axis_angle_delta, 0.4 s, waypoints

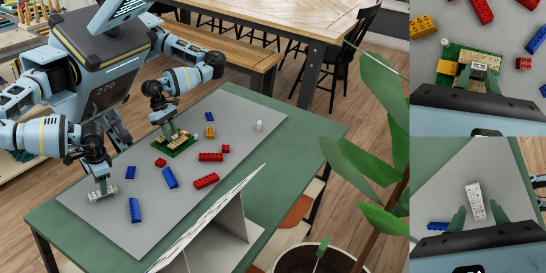R 401 -355 57, -1 -1 -100, -93 37 0, 55. L 406 18 54, 50 -1 -87, -3 -100 0, 31. Base. Camera 1175 -880 938, -45 66 -60, 81 59 4

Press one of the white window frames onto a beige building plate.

right position: 0.0 0.0 0.0; rotation: 0.37 0.43 0.82 0.6
left position: 0.0 0.2 1.8; rotation: -0.74 0.65 -0.18 0.4; gripper: 0.0
base: 0.0 0.0 0.0
